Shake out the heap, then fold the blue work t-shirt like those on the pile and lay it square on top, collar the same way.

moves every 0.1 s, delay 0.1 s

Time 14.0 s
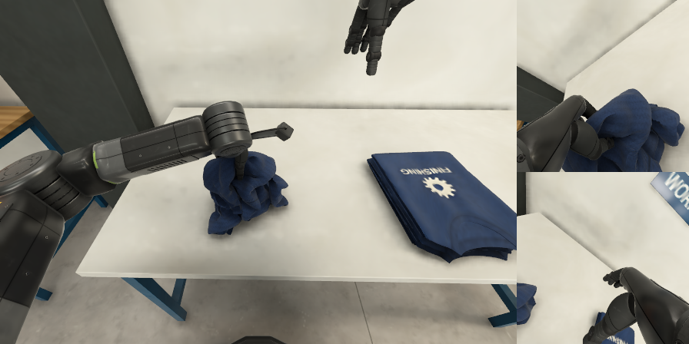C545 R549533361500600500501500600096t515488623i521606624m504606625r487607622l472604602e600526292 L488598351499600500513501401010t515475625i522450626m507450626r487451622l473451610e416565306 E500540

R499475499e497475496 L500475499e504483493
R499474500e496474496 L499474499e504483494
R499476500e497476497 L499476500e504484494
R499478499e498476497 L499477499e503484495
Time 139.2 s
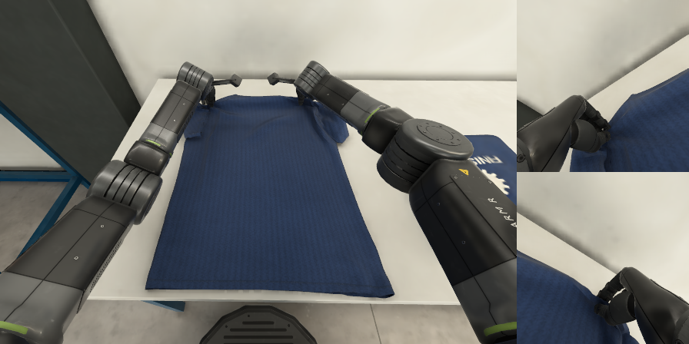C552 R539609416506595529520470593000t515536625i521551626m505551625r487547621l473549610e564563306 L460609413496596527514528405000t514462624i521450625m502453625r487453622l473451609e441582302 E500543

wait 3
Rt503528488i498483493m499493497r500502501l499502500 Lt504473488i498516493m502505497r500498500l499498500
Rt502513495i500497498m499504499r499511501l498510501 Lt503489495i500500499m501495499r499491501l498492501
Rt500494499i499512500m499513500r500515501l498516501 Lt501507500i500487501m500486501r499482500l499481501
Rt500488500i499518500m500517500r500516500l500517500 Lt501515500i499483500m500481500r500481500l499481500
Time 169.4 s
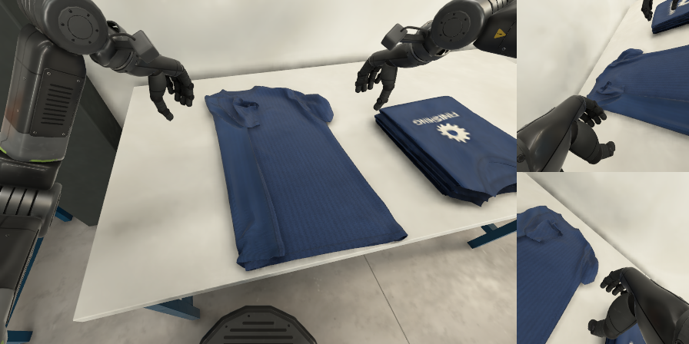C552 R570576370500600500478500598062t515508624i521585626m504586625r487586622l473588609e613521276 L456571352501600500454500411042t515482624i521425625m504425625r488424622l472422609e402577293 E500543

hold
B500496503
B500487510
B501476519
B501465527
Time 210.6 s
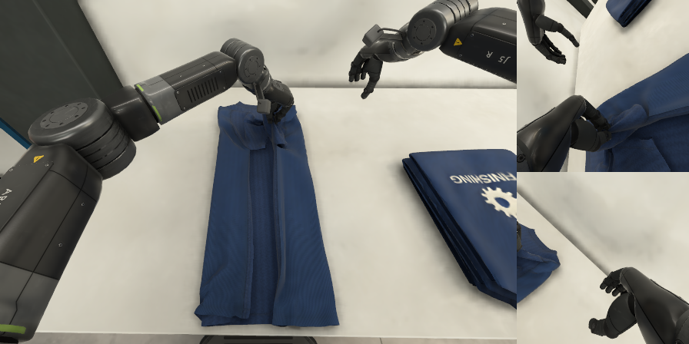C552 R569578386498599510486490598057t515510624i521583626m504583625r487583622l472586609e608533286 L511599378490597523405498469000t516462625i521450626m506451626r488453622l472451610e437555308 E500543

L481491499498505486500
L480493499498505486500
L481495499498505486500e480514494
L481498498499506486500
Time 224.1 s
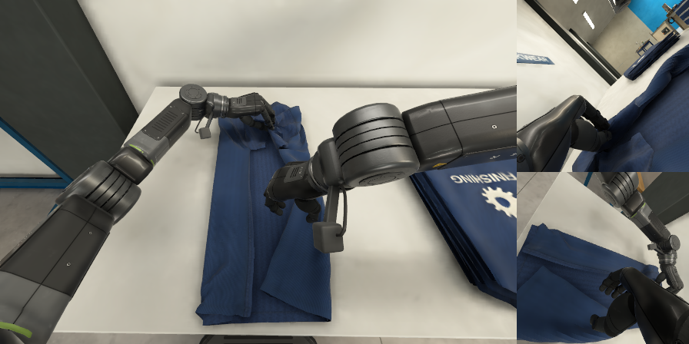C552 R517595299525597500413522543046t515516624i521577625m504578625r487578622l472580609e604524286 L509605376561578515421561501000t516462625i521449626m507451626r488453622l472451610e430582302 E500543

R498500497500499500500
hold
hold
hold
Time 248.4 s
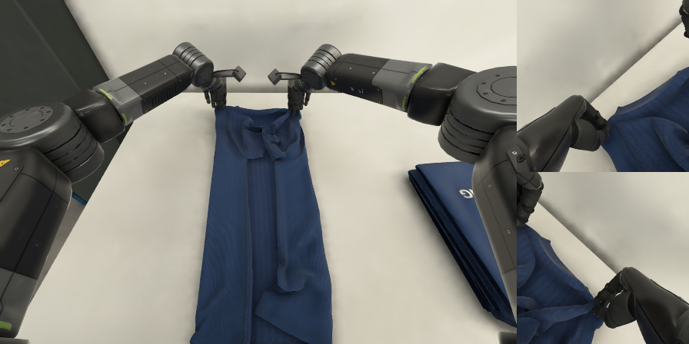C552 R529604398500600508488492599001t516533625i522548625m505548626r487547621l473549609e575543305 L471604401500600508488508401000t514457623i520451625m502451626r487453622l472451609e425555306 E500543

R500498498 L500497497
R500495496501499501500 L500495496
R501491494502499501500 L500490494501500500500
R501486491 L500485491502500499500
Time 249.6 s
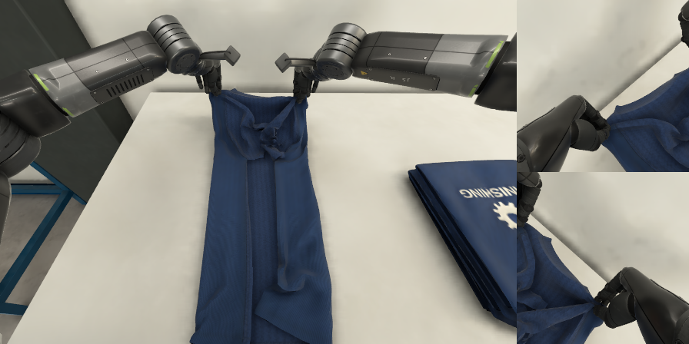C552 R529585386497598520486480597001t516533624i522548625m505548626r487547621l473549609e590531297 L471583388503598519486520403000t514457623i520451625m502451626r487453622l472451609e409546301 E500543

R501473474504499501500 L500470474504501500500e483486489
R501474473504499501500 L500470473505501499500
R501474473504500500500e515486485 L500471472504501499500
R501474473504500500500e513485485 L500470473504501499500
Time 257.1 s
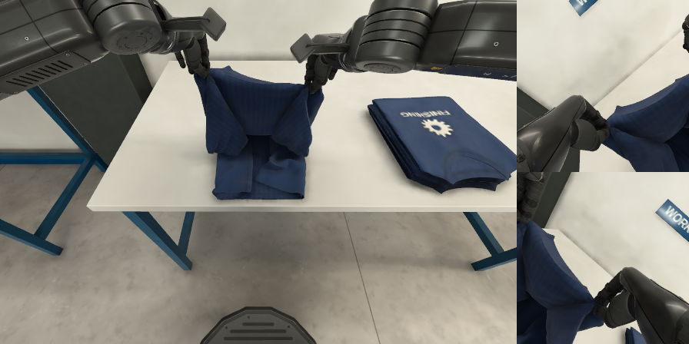C551 R530562363494594534485465593000t516533624i522548625m505548626r487547621l473549609e605519283 L471557365506594533485534407000t514457623i520451625m502451626r487453622l472451609e395536291 E500543

Re498492500 Le501492497
Re498490500 Le501491496
Re497489500 L500500499e501489496
Re497489500 Le501489496
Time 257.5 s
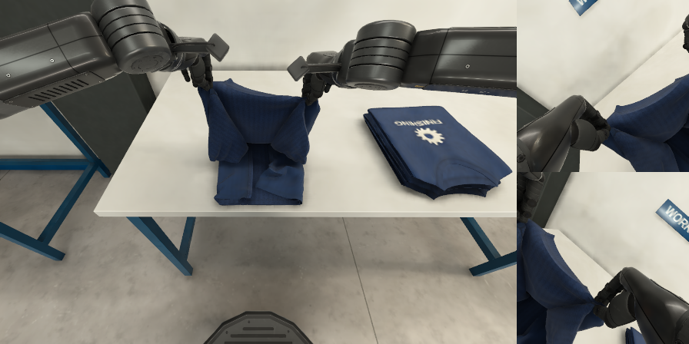C550 R530567365494594534485465593000t516533624i522548625m505548626r487547621l473549609e605521286 L471562368506594533485534407000t514457623i520451625m502451626r487453622l472451609e395537292 E500543

Re497490501 Le501490497
Re497489501 Le501489496
Re497488501 Le501487496
Re497489501 Le501487496
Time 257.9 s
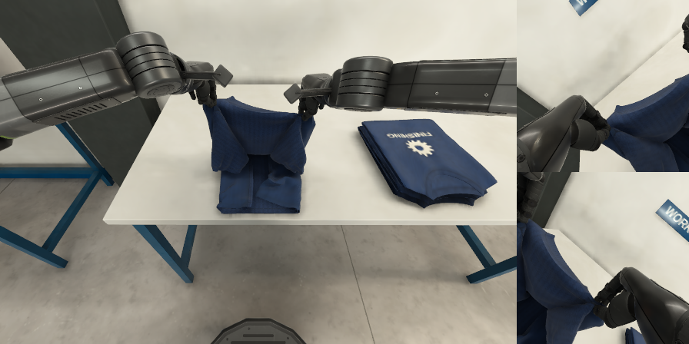C548 R530577370494594534485465593000t516533624i522548625m505548626r487547621l473549609e604526290 L471572373506594533485534407000t514457623i520451625m502451626r487453622l472451609e395543296 E500543

Re497489501 Le502488497
Re497489501 Le502488497
Re497489501 Le502487497
Re497490501 Le502488497
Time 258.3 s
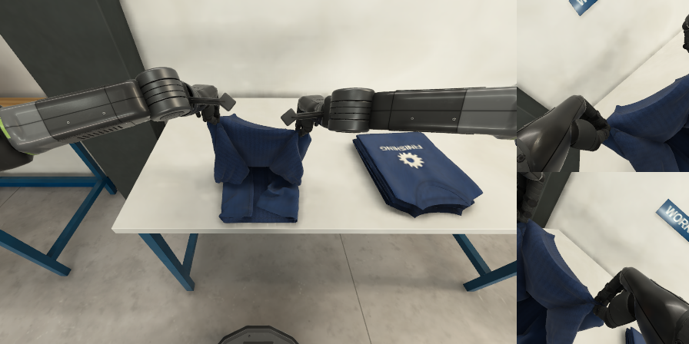C546 R530586374494594534485465593000t516533624i522548625m505548626r487547621l473549609e603530294 L471580376506594533485534407000t514457623i520451625m502451626r487453622l472451609e395546298 E500543

Re497490502 Le502488498
Re497490502 Le502488498
R500498498e497490502 Le502488498
Re497490502 Le502487498
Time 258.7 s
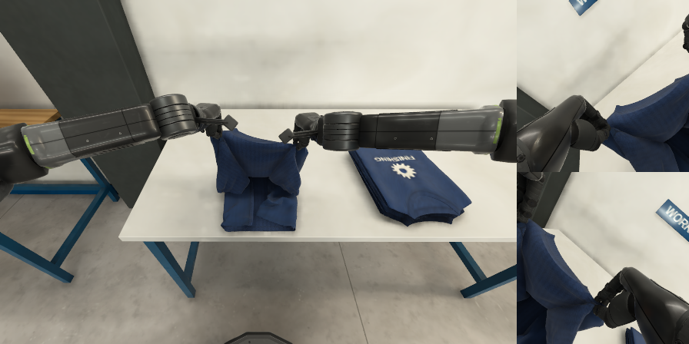C544 R530596377494594534485465593000t516533624i522548625m505548626r487547621l473549609e602536298 L471591380506594533485534407000t514457623i520451625m502451626r487453622l472451609e396552300 E500543

Re497489502 L500498499e503486499
Re496490502 Le502487498
Re497492502 Le502490499
Re498494502 Le502491500
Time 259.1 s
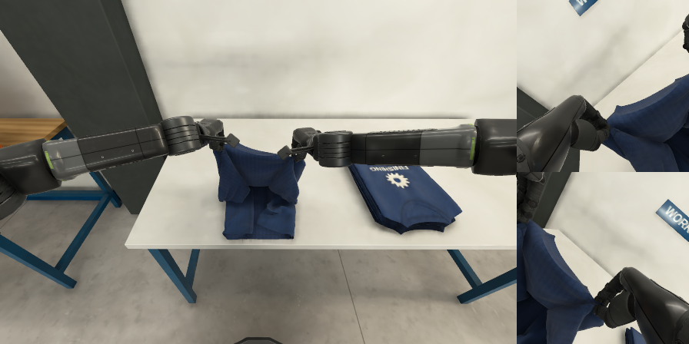C543 R530606379494594534485465593000t516533624i522548625m505548626r487547621l473549609e601542301 L471601382506594533484534407000t514457623i520451625m502451626r487453622l472451609e397556302 E500543

R500499499e498495502 Le502494500
Re499497501 L500497498
R500497499
Re499498501 Le500497500
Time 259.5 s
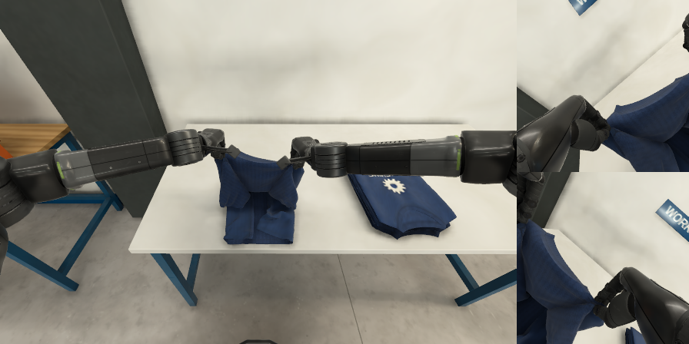C543 R530612380494594534485465593000t516533624i522548625m505548626r487547621l473549609e600546302 L471606383506594533485534407000t514457623i520451625m502451626r487453622l472451609e397559302 E500543

hold
hold
hold
hold
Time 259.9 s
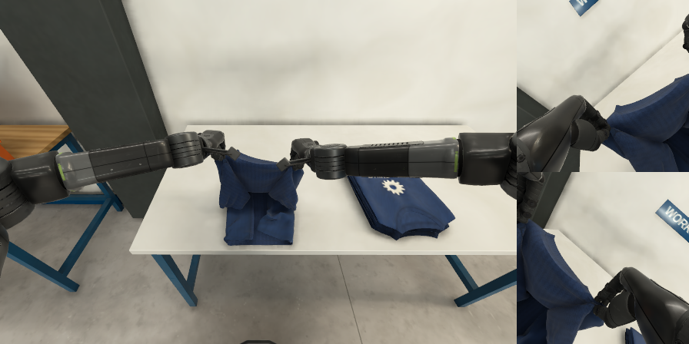C543 R530613380494594534485465593000t516533624i522548625m505548626r487547621l473549609e600547303 L471608383506594533485534407000t514457623i520451625m502451626r487453622l472451609e397560302 E500543

hold
hold
hold
hold
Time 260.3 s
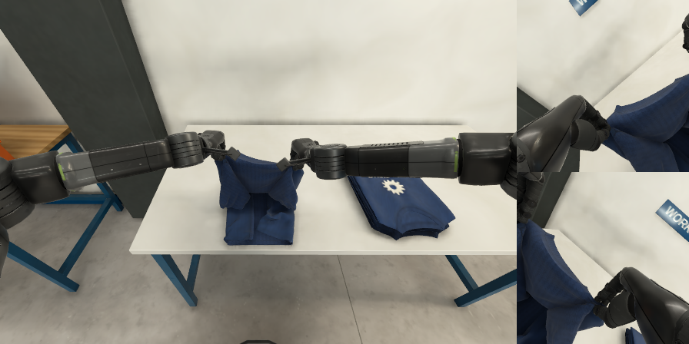C543 R530613380494594534485465593000t516533624i522548625m505548626r487547621l473549609e600546302 L471608383506594533485534407000t514457623i520451625m502451626r487453622l472451609e397560302 E500543

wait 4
R499499501500499500500 L501499501
R497499503500498500500 L503499503500501500500
R494499506500497500500 L506500506500503500500
R492499509500496500500 L508500508501505500500
R488500513500494500500 L511501512501506500500
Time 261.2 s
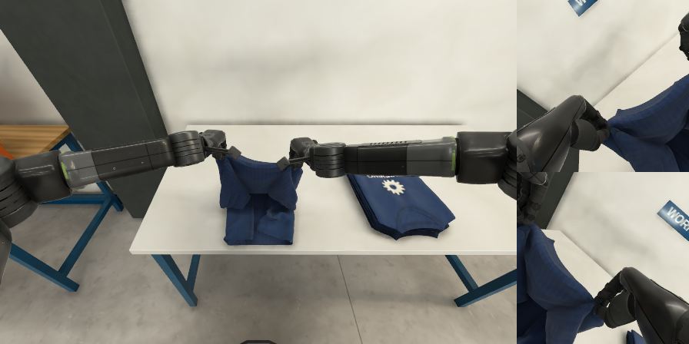C543 R529613382494594534483465592000t516533624i522548625m505548626r487547621l473549609e599546303 L472608384506594533483534407000t514457623i520451625m502451626r487453622l472451609e398560303 E500543

R486500516500493500500 L512502514500507500500
R486501516500492500500 L514504515500507500500
R487502515500492500500 L513505513501507500500
R489505511501494500500 L511508509501506500500
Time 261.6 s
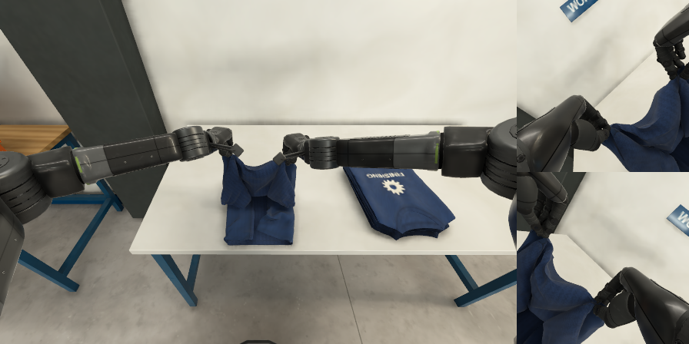C543 R524614388491594533475466591000t516533624i522548625m505548626r487547621l473549609e594546306 L477609390509594532475534409000t514457623i520451625m502451626r487453622l472451609e403560305 E500543

R490508507501495500500 L508510505501505500500
R493512501 L506514499500503500500
R496515498500498500500 L503517495500502500500
R499517494 L502520492e501510499
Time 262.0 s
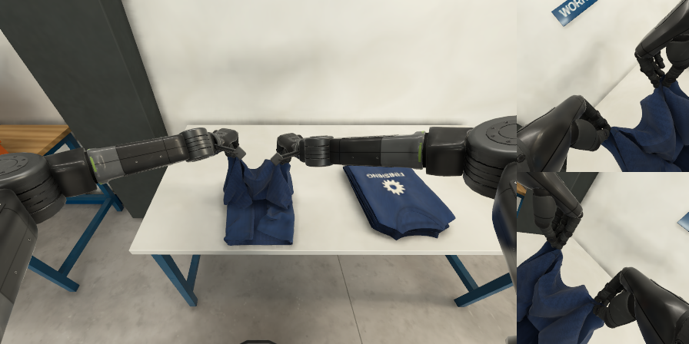C543 R520617391489594533468466588000t516533624i522548625m505548626r487547621l473549609e590549308 L481614392511594532469534411000t514457623i520451625m502451626r487453622l472451609e406563307 E500543

R500518492 L501520491
R501516492 L500517491
R500514494 L500515492
R500509495 L499510494
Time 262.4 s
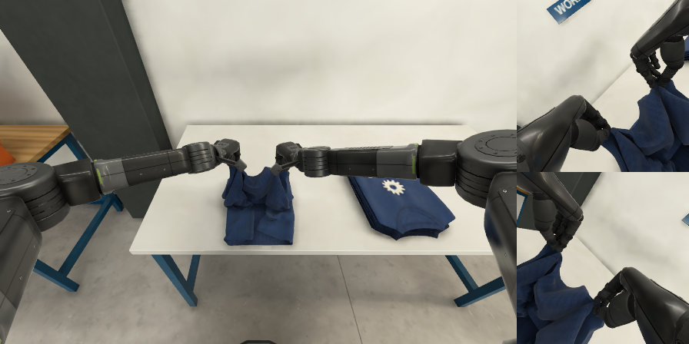C543 R520624389488594532468466588000t516533624i522548625m505548626r487547621l473549609e591555308 L481621390512594532468534412000t514457623i520451625m502451626r487453622l472451609e405567306 E500543

R500505497 L500507496
hold
R500501499
R500499499
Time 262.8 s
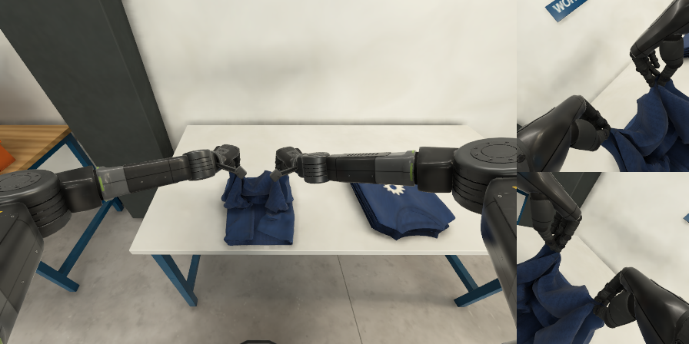C543 R520627388488594532468466588000t516533624i522548625m505548626r487547621l473549609e591557308 L481625388512594532468534412000t514457623i520451625m502451626r487453622l472451609e405570305 E500543

hold
hold
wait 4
R501499496 L499499496
R502500494501499500500 L498499493501500500500
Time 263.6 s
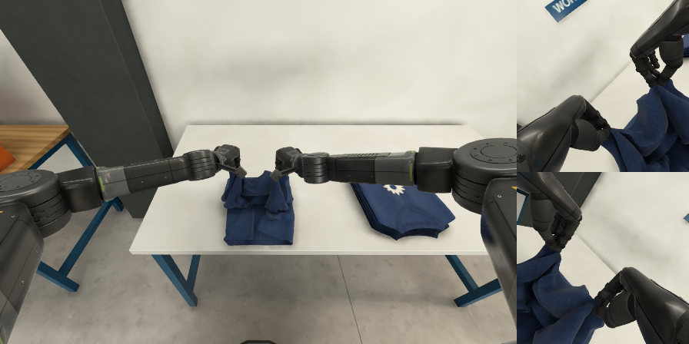C543 R520628388488594532468466588000t516533624i522548625m505548626r487547621l473549609e591557308 L481625388512594532468534412000t514457623i520451625m502451626r487453622l472451609e405570305 E500543

R503500490 L497500488502499500500
R505501486501498501500 L497501484502499499500
R506501481501497501500 L495502479502499499500
R507503478501497501500e519515488 L494502476503499499500
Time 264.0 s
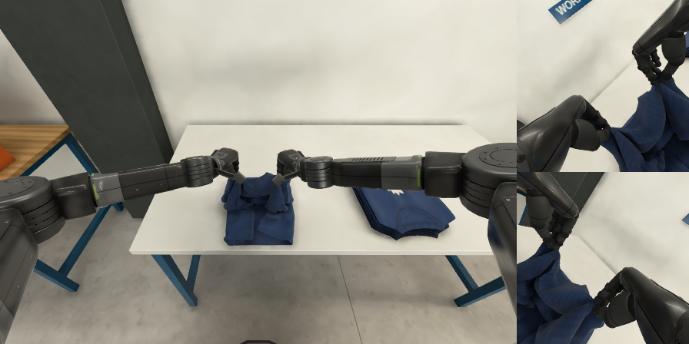C543 R521628384487593533466464587000t516533624i522548625m505548626r487547621l473549609e594558306 L480626384512593534469536412000t514457623i520451625m502451626r487453622l472451609e403572303 E500543

R507503477501497501500e525528481 L494503473504499499500
R508504476501497501500e527541475 L493504472504500499500
R509503476502496501500e525545471 L493503472503499499500
R509504476502496501500e520544470 L493504473503499499500
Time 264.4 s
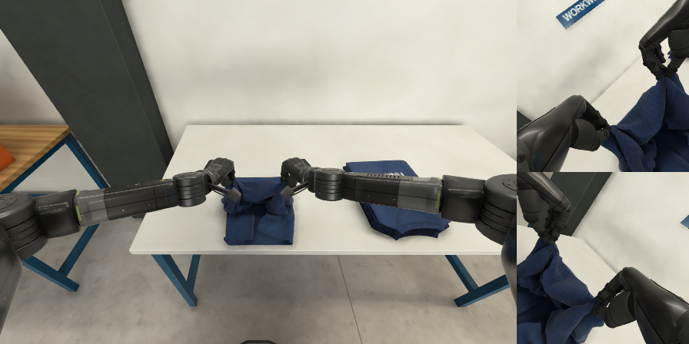C543 R524629375485593534463463585000t516533624i522548625m505548626r487547621l473549609e603568299 L477627374513591539470541414000t514457623i520451625m502451626r487453622l472451609e396576298 E500543

R508506476502496501500e516545468 L494507473503499499500
R507508476502497501500e512544467 L494509473503499499500
R507510476502497501500e508543466 L495511474503499499500
R507511477502497501500e505540465 L495512475503499499500
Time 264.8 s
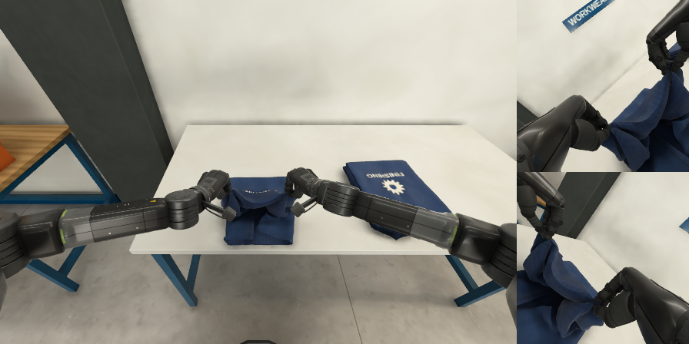C543 R527632367482592536459460582000t516533624i522548625m505548626r487547621l473549609e610585287 L475630364514589543472545415000t514457623i520451625m502451626r487453622l472451609e391580292 E500543

R506513478502496501500e503536465 L495514476503500499500
R506513478502497501500e501531467 L495514476503500499500
R505514480502497501500e500527469 L496516477502499499500
R504515481e498524471 L497518478502499499500
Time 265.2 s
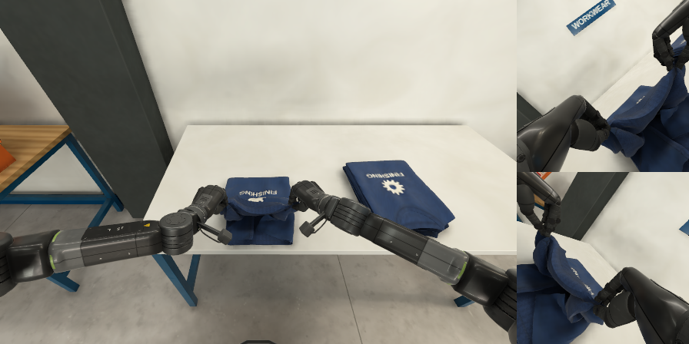C543 R529637358480591537456458579000t516533624i522549625m505548626r487547621l473549609e611599274 L473635355515587546474549417000t514457623i520451625m502451626r487453622l472451609e387585286 E500543

R504518483501498500500e496522473 L497520480
R503518485501498500500e495520475 L498521482502500500500
R501519487e494518478 L499522485502500500500
R500519489e493516481 L499522487
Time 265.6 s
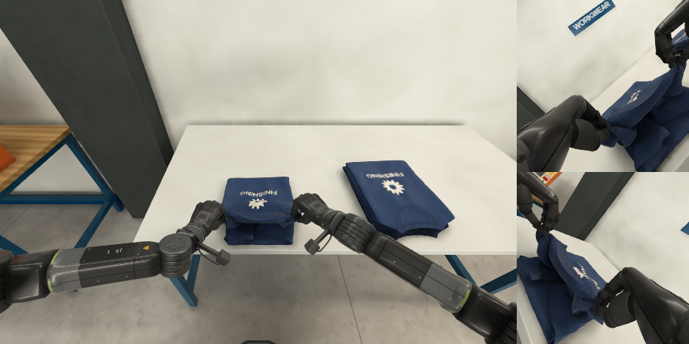C543 R530644352478590538454456578000t516533624i522549625m505548626r487547621l473549609e610608263 L472643348515586548475551418000t514457623i520451625m502451626r487453622l472451609e386590281 E500543

R501517491500499500500e494513484 L499519489501500500500
R501514492e495510487 L499516491501500499500
R501509494e497506491 L500511493
R500506496e498504495 L500507495
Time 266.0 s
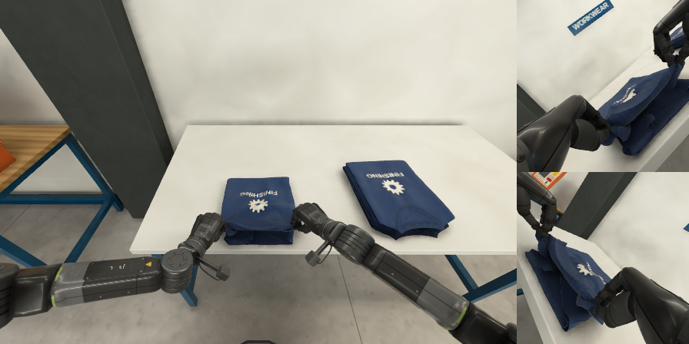C543 R531651349478590537453456577000t516533624i522549625m505548626r487547621l473549609e608613257 L472651344515585550475552418000t514457623i520451625m502451626r487453622l472451609e387595278 E500543

Re499502498
R500501499
hold
L500499500
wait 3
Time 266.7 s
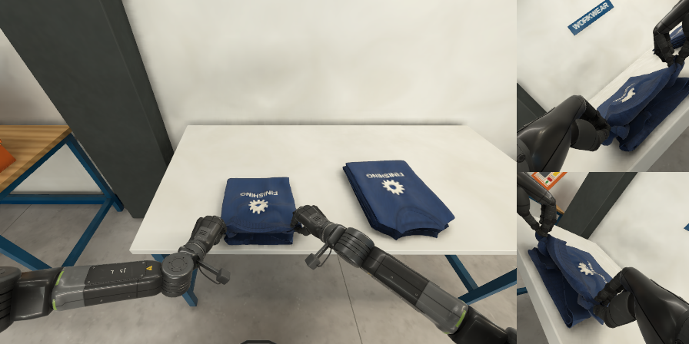C543 R531652348478590537453456577000t516533624i522549625m505548626r487547621l473549609e607614256 L472652343516585550475552418000t514457623i520451625m502451626r487453622l472451609e387596277 E500543

L500500501
hold
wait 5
R500501498500499501500 L500500498502500500500
R500502495500498502500 L500502495503500500500
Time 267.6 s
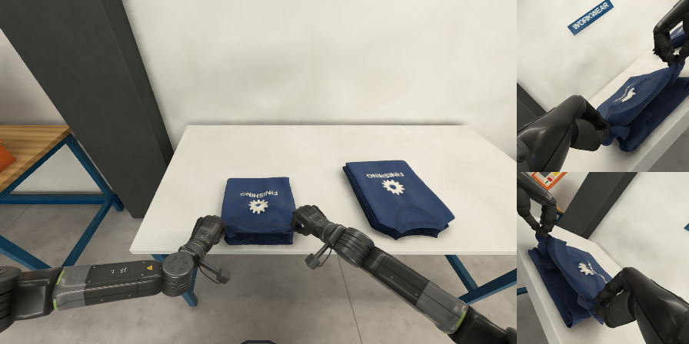C543 R531652349478590537453456577000t516533624i522549625m505548626r487547621l473549609e607614256 L472652344516585550475552418000t514457623i520451625m502451626r487453622l472451609e387596277 E500543

R501506492500496504500 L499506491506500499500e501507493
R501508489500495506500 L499509488508500498500e501510490
R502511488500495507500 L499512485510500497500
R502511487500494507500 L499513485510500497500
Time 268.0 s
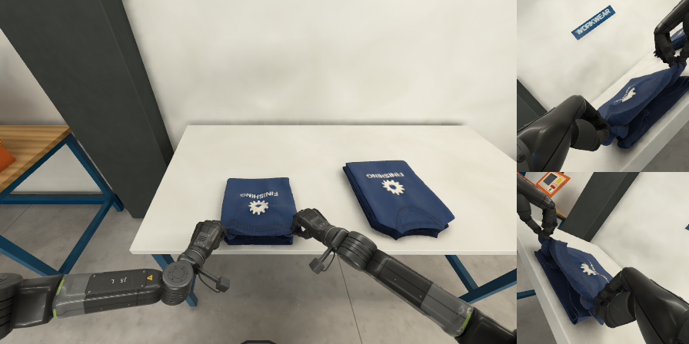C543 R531654346472589536452454575000t516533624i522549625m505548626r487547621l473549609e610612254 L471654341517581556476558422000t514457623i520451625m502451626r487453622l472451609e387599275 E500543

R502512489500494507500 L499514487510500497500
R501511491501495506500 L500513489509500497500
R501510494501497505500 L500511492507500498500
R501506496500498503500 L500507495505500499500
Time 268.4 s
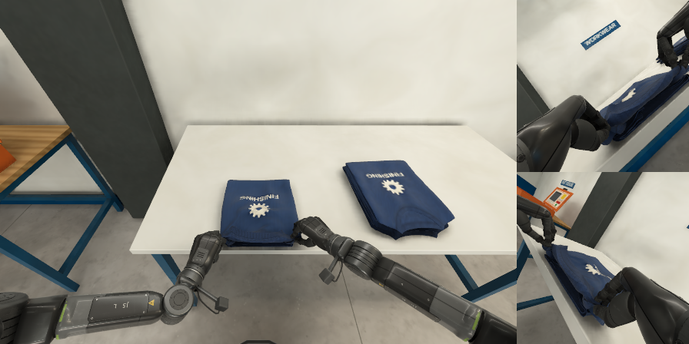C543 R531658342462586534451450572000t516533624i522549625m505548626r487547621l473549609e613609254 L471659337520574565478568430000t514457623i520451625m502451627r487453622l472451609e389605270 E500543

R501503498 L500503498
hold
R500500499500500500500
hold
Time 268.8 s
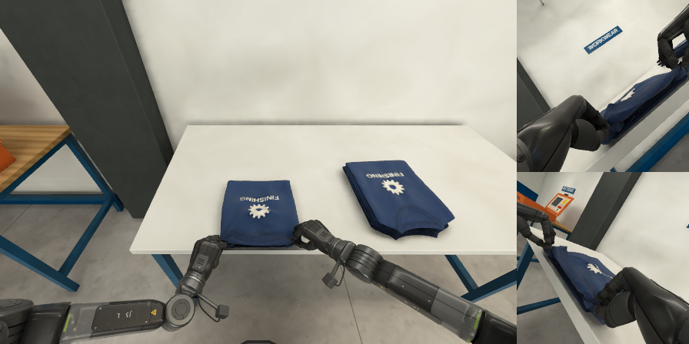C543 R531661341458584534452448570000t516533624i522549625m505548626r487547621l473549609e613609254 L471661335521569569479572434000t514457623i520451625m502451627r487453622l472451609e390607269 E500543

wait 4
Rt502531488 Lt504476488m503510494
Rt501522492i498493497m500498497r500506501l498505501 Lt503486493i500505498m502503496r500494500l499494501
Rt499503498i499509500m499514501r499513501l497516501 Lt502505500i501491501m502489499r499485501l499486501
Rt498489500i500519500m499523501r500522501l499522500 Lt501520502i501481500m501481500r499476502l499479501
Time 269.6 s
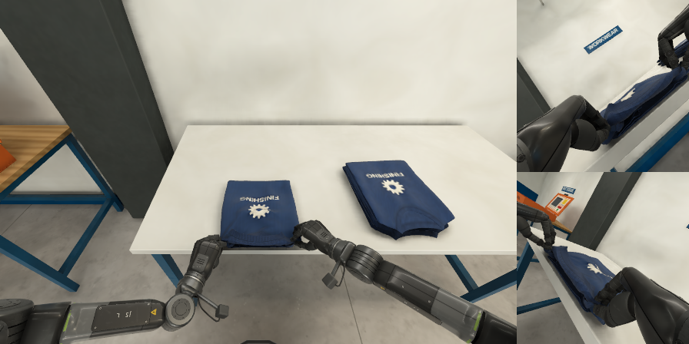C543 R531661341458584534452448570000t516534625i522549625m505548626r487547621l473549609e613609254 L471661336521569569479572434000t514457623i520451625m502451626r487453622l472451610e390606269 E500543

Rt499486500i499519500m500517499r500515500l501515499 Lt500524503i500483500m501486500r500484500l501483499
Rt499487501i499515499m500511498r501508499 Lt500517501i500486499m501488499r501493498
Rt500495500i499505499m500503499r501505499l501504499 Lt500506500m501494499r501497498l501495499
Rt500499500 Li500498500
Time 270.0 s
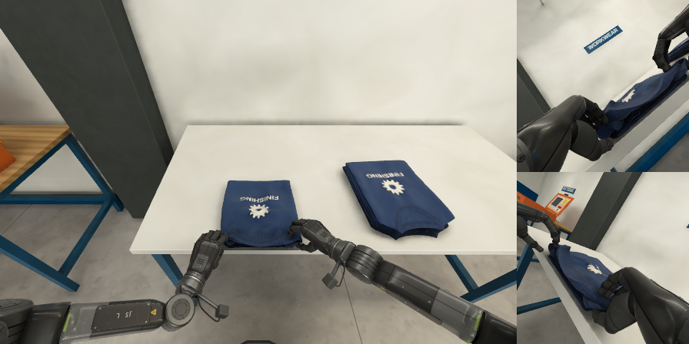C543 R531661341458584534452448570032t515523624i521571626m504570625r487568622l472570610e613609254 L471661336521570569479572434030t515477624i521431626m503432625r487431622l472429610e390606269 E500543

Rt500501500 Lt500499500
hold
hold
Ri500499501
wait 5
R499500501
hold
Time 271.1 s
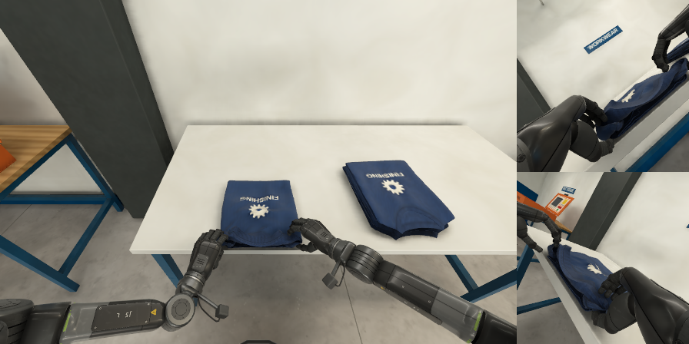C543 R531661341458584534452448570034t515523624i521571626m504571625r488571621l472573609e613609254 L471661336521570569479572434033t515477624i521429626m504429625r487429621l472426609e390606269 E500543

hold
hold
R503497498t500498500i500503500m500502500r500503500l500503500 L498499497t500503500i500497500m500497500r500497500l501497500
R505494495t500493500i500507500m500506500r500507500l500507500 L497497494t500507500i500493500m500494500r500493500l501494500
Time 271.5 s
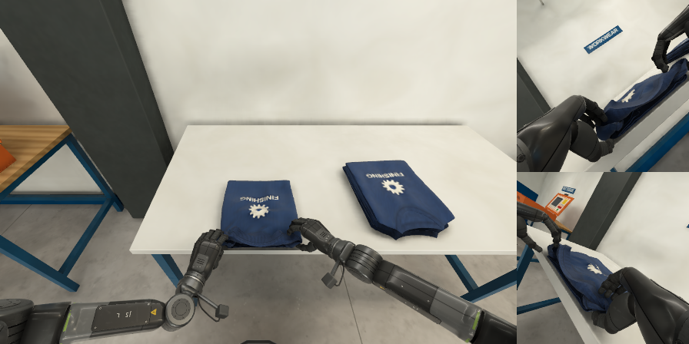C543 R531661341458584534452448570034t515522624i521571626m504571625r488572621l472573609e613609254 L471661335521570569479572434033t515477624i521429626m504428625r487429621l472426609e390606269 E500543

R510490492500499500500m500506500 L494494489l500494500
R512486489t500499500i500501500m500501500r500501500l500501500 L493490487t500502500i500498500m500499500r500498500l500499500
R517480488t500496500i500504500m500504500r500504500l500504500 L491486485t500505500i500495500m500495500r500495500l500495500
R517475488500499500500t500491500i500509500m500509500r500509500l500509500 L491482484t500509500i500492500m500491500r500491500l501495500
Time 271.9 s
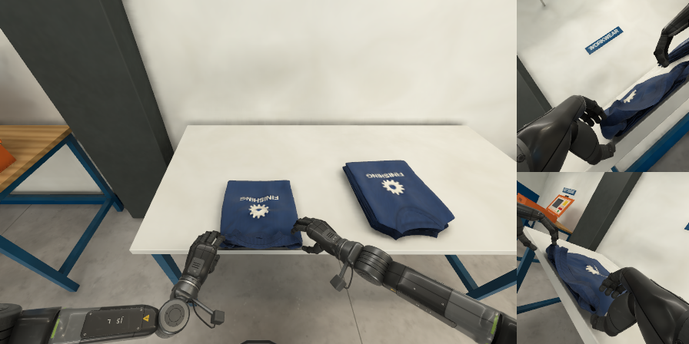C543 R535657338458584534451448570044t515517624i521576626m504576625r488577621l472579609e617605252 L469658331521570569479572434045t515483624i521423626m504423625r487423621l472421610e387605266 E500543

R518470491 L491478486i500492500e485485494
R516467493 L492475489l500497500
R515465495r500501500 L492473492500500499500l499497500
R514466497 L493474493l499497500
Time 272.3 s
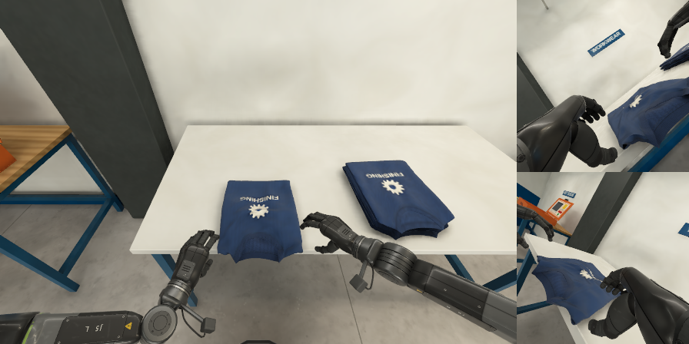C543 R541645334458584534450448569062t515508624i521585626m504585625r488586621l472588609e625596249 L466650326521570569479572434062t515492624i521415626m504415625r487414621l473414610e382600264 E500543

R512469497 L493476494
R510474498 L495479495
R507481498 L496485497
R505488499 L497490498
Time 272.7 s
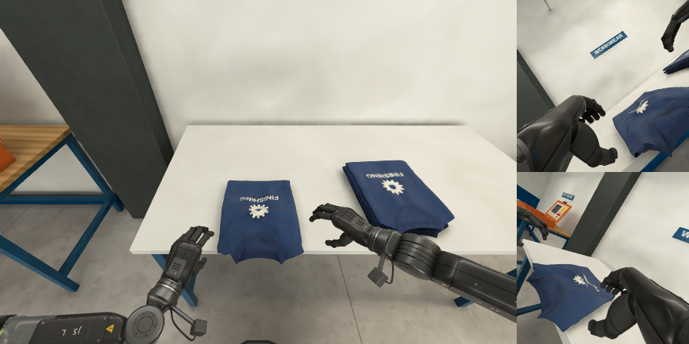C543 R546634333458584534450448569063t515508624i521585626m504585625r488586621l472588609e630585248 L463641324521570569480572434063t515492624i521415626m504414625r487414621l472412610e377595261 E500543

R502494499 L498495499
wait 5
L500500501
hold
hold
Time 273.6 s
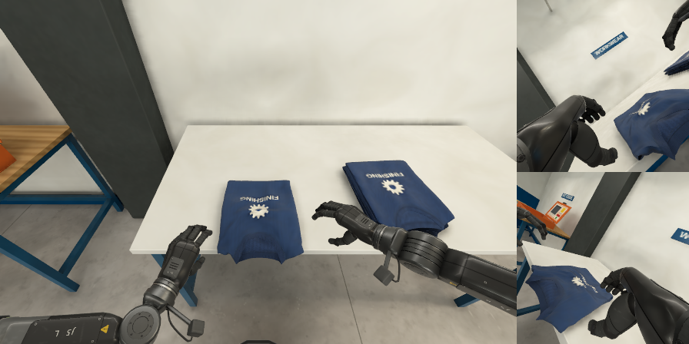C543 R547632333458584533450448569063t515508624i521585626m504585625r488586621l472588609e632581247 L463639324521569569480572434063t515492624i521415626m504414625r487414621l472412610e376593260 E500543

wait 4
R499499500500500501500
R498499499498501503500
R497499498496501505500
R495499497494502508500
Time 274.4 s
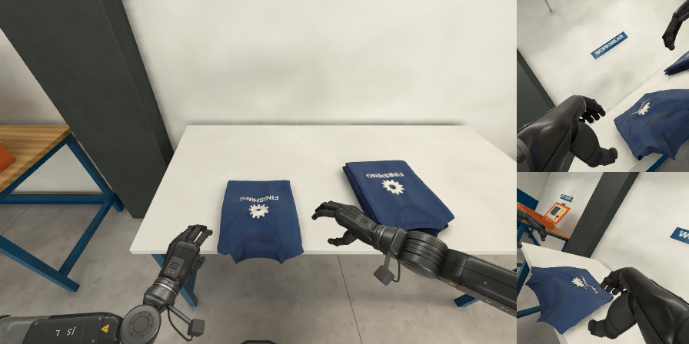C543 R547632332456584533452448570063t515508624i521585626m504585625r488586621l472588609e632582247 L463639324521569569480572434063t515492624i521415626m504414625r487414621l472412610e376593260 E500543

R493498497492503510500
R491497496490504513500
R490497495489504515500
R489496493487505517500
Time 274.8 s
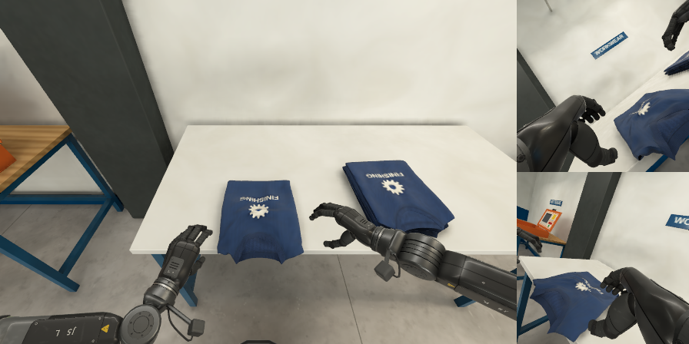C543 R543631331445580525463450578063t515508624i521585626m504585625r488586621l472588609e631582247 L463639324521569569480572434063t515492624i521415626m504414625r487414621l472412610e376593260 E500543

R488495493485505519500
R486493493483506521500
R487493494481506523500
R486493493478506525500
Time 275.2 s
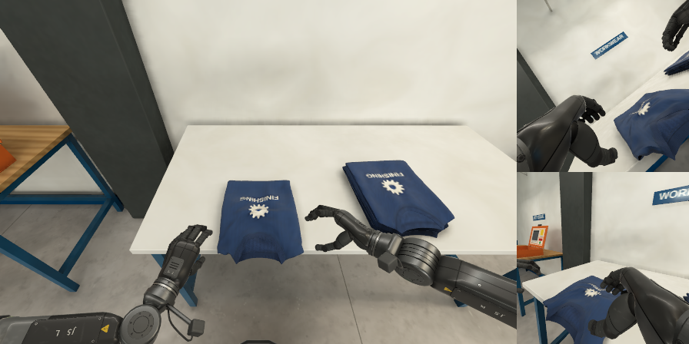C543 R538628327427567515481459589063t515508624i521585626m504585625r488586621l472588609e630585246 L463639324521569569480572434063t515492624i521415626m504414625r487414621l472412610e376593261 E500543

R487491494477507527500e498505500
R488490494475507529500e497509497
R489489494474507531500e497509496
R490488495472507532500e497507498
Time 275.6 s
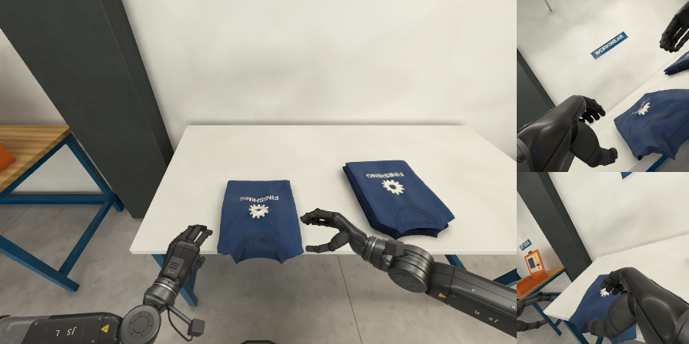C543 R532624324408539506500486599063t515508624i521585626m504585625r488586621l472588609e630587246 L463639324521569569480572434063t515492624i521415626m504414625r487414621l472412610e376593260 E500543

R492488497470507533500e496508497
R493488498468507535500e496509497
R495489500467506536500e496509497
R497490500466506537500e496509497
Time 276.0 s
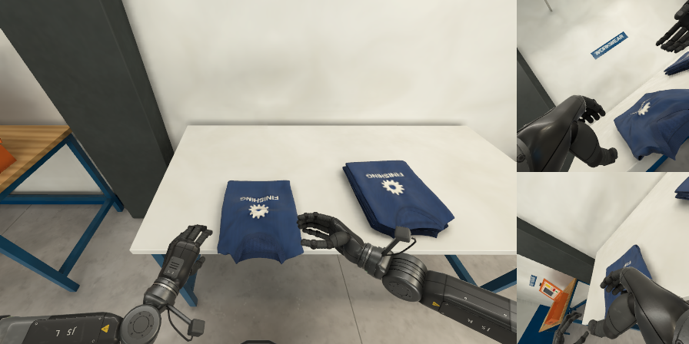C543 R529618323400496508506529596063t515508624i521585626m504585625r488586621l472588609e628590245 L463639324521569569480572434063t515492624i521415626m504414625r487414621l472412610e376593260 E500543

R500492502466506538500e496509496
R501494502465506539500e496510496
R503496503465505539500e495509496
R504498503464504540500e495510495
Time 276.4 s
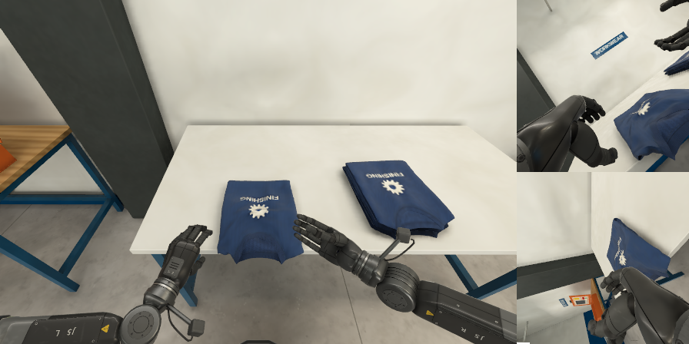C543 R530613325415454527487567573063t515508624i521585626m504585625r488586621l472588609e627594244 L463639324521569569480572434063t515492624i521415626m504414625r487414621l472412610e376593261 E500543

R506501504464504541500e495509495
R506504504464503542500e495510495
R506506503464503542500e495509495
R506509502464502543500e494509494
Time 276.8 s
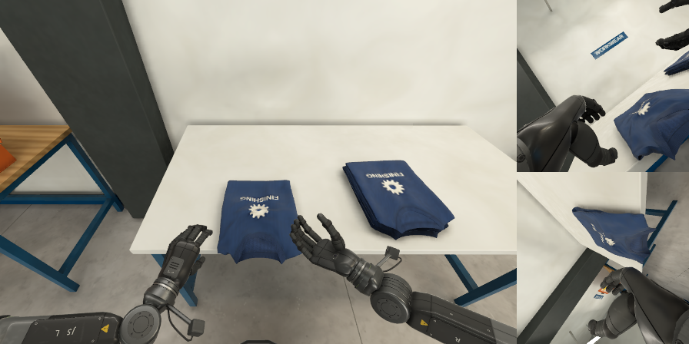C543 R533613327450436558448576538063t515508624i521585626m504585625r488586621l472588609e625597242 L463639324521569569480572434063t515492624i521415626m504414625r487414621l472412610e376593261 E500543

R505511501466502542500e494509494
R505513500467502542500e494509494
R504515499468502542500e494509494
R503515498468502543500e494509494
